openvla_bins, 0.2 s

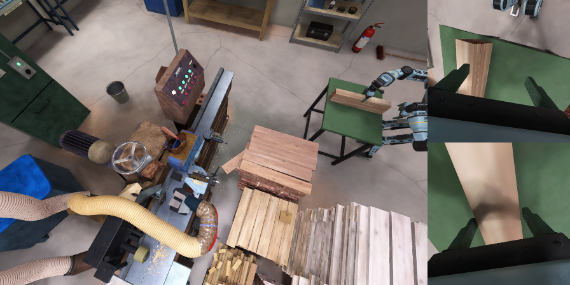R 1507 -453 1804, 4 41 91, -33 87 -38, 90. L 1667 -278 1622, 18 3 98, -33 94 3, 110. Base. Camera 1614, -2 -41 -91

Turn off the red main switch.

128 121 114 128 128 128 208 128 128 128 128 128 128 255 128 128 128
